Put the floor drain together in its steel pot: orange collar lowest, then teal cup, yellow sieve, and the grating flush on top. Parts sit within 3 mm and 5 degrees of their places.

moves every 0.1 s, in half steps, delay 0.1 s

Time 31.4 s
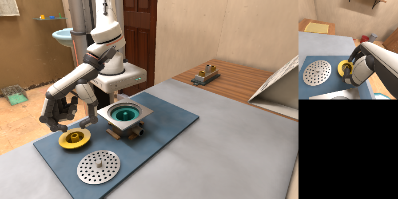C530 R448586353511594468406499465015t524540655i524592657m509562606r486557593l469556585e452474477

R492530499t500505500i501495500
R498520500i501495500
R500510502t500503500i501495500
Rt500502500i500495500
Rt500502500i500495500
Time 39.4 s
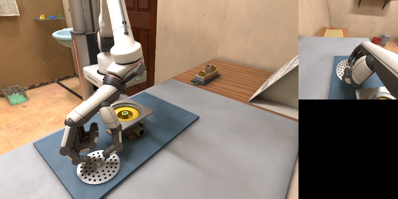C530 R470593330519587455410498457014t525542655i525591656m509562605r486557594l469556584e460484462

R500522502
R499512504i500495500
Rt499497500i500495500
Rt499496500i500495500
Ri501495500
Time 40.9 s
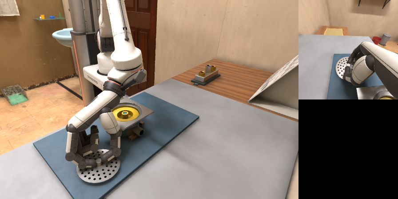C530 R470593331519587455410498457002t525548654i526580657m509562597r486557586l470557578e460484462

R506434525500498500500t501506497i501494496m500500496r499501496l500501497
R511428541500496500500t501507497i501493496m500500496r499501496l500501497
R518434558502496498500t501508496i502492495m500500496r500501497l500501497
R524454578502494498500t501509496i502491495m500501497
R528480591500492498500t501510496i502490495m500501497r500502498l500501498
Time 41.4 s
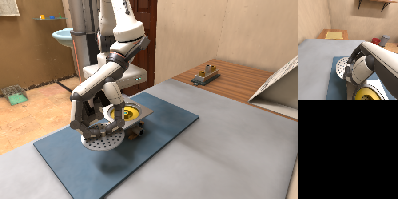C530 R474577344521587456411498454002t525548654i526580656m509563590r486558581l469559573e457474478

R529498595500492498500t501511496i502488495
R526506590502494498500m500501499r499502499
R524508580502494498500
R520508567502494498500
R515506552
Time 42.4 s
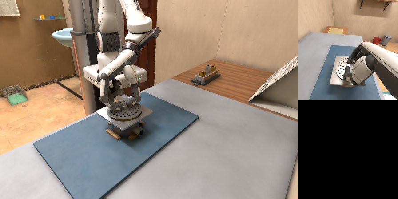C530 R483578371525587458415499448002t524548654i526580657m509564589r485560580l469560572e453468496

hold
hold
hold
R500498502
hold
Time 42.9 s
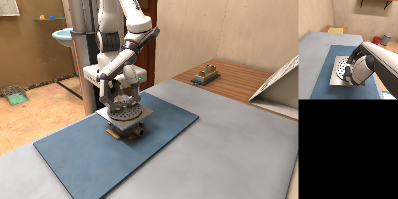C530 R483578371525587459415500448002t524548654i526580657m509564589r485560580l469560572e453468496

hold
R500500502
R500504502498500500500
R500506500
R500508502498500502500
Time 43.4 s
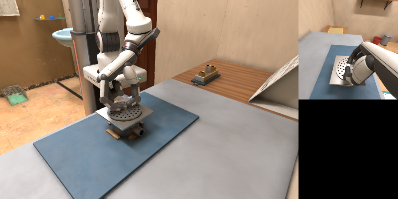C530 R483580371526587458415500448002t524548654i526580657m509564589r485560580l469560572e454468496

R500508502
R500508502498500500500t502512495r500501499
R500502500498500500500
R498502502
hold
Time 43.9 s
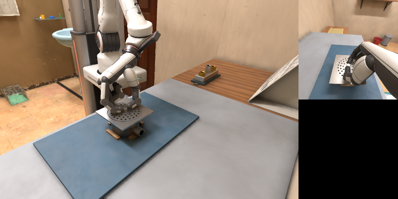C530 R483581371525587457415499448002t525548654i526580657m509564589r486561579l469560572e454468495

hold
R498500500
hold
R496500499
hold
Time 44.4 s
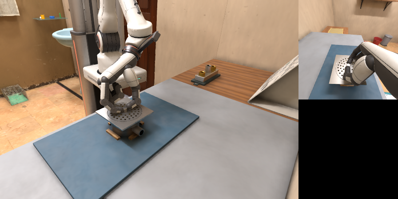C530 R483581371525587457415499448002t525548654i526580657m509564589r486561579l469560572e454468495

hold
hold
Rt501506498i501494497
Rt500501500i500499500
R498498500t500499500i500501500
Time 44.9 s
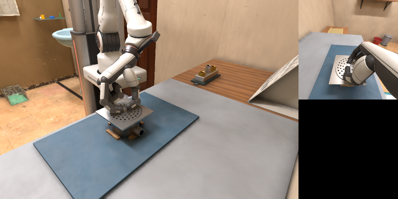C530 R483581371525587457415499448003t525548654i526580657m509564589r486561579l469560572e454468495

R500494500t500498500i500502500
R500484500t500498500i500502500
R498470502t500501500i500499500
R494460509t500496500i499505500m500499502r500499501l500499501
R488454520t499490500i498512499m500499508r500498506l501498505
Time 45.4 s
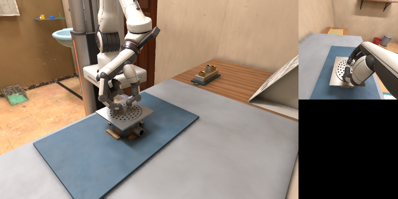C530 R482576371525587457415499448006t525546654i526582657m509564589r486561579l469560572e452467499

R480446533t498485502i497518499m500497511r500498505l500498504
R474442540t495484511i496518506m500498511r500498509l501497508
R474446540t497489511i497513508m500500508r500500506l500500505
R477452536t497496505m500501505r500500505l500501504
R482464529t499500500r500500503l501500502
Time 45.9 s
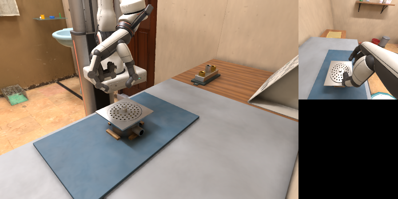C530 R476561381525586456415498448036t521527665i522606664m509562604r486558590l469557581e444466515

R488474520m500500502r500500503l501500502
R494486509r500500502
Rt502499500r500499502l500499502
hold
hold
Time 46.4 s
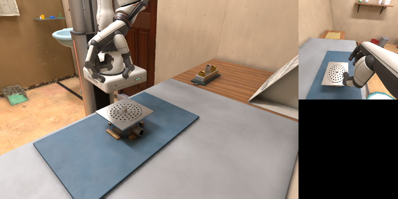C530 R475558383525587457415498448036t521527664i521606665m509562605r486557593l469556584e442466519

Rl501499501
hold
hold
hold
hold
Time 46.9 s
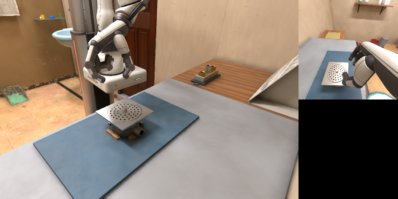C530 R475558383525587457415498448036t522527664i521606665m509562606r486557594l470555585e442466519

hold
hold
hold
hold
hold
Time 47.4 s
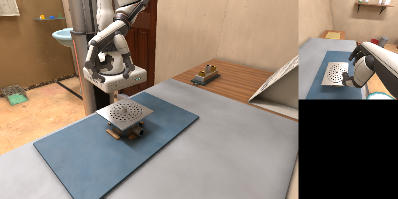C530 R475558383525587457415498448036t522527664i521606665m509562606r486557594l470555585e442466519

hold
hold
hold
hold
hold
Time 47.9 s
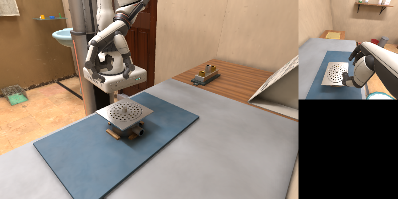C530 R475558383525587457415498448036t522527664i521606665m509562606r486557594l470555585e442466519

done
